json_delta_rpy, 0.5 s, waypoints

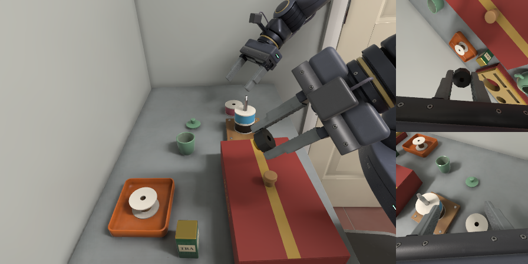R 500 -249 122, 61 44 -66, 58 -81 0, 78. L 475 138 210, 74 -11 -66, -42 69 -58, 30. Base. Camera 528 408 415, 13 -80 -58, -99 -11 -6

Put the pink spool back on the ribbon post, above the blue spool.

{"right": {"position": {"x": 3.7, "y": -33.0, "z": -54.9}, "rotation": {"roll": -0.3, "pitch": 0.5, "yaw": -7.3}}, "left": {"position": {"x": 0.0, "y": 0.0, "z": 0.1}, "grip": 0.00}, "base": {"forward": -0.1, "left": 0.0, "turn_left": 0.0}}
